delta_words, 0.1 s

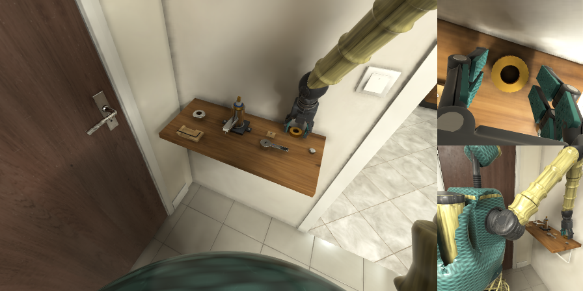R 320 555 613, 10 97 20, 90 -1 -44, 66. Base. Head -4 47. Camera 586, 0 73 68, 100 0 0

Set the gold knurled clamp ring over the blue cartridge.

R left 1 down 6 B500500500 E500500
